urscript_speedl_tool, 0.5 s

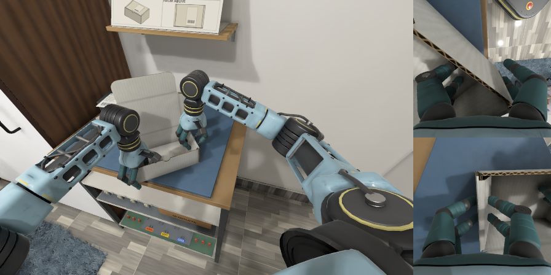R -54 444 446, -10 99 -4, -91 -11 -39, 13, tips 18 -14 129, 19 15 129, -19 16 130, -19 -13 129. L -211 479 336, -1 100 -1, -38 -1 -93, 70, tips 18 43 129, 19 -43 129, -19 -44 129, -19 43 129. Base. Head -33 43. Camera 507, 0 68 73, 100 0 0

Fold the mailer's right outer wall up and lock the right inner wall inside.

speedl(in_tool([0.000, 0.000, 0.000, 0.00, 0.00, 0.00]), a=5) # right
rq_move(255) # right
set_thumb([0.000, 0.009, -0.005]) # right
set_index([0.000, -0.011, -0.006]) # right
set_middle([0.000, -0.011, -0.008]) # right
set_ring([0.000, 0.010, -0.008]) # right
speedl(in_tool([0.000, 0.000, 0.000, 0.00, 0.00, 0.00]), a=5) # left
rq_move(130) # left
set_thumb([0.000, 0.000, 0.000]) # left
set_index([0.000, 0.000, 0.000]) # left
set_middle([0.000, 0.000, 0.000]) # left
set_ring([0.000, 0.000, 0.000]) # left
set_base([0.000, 0.000, 0.000])
set_head([0.00, 0.00])
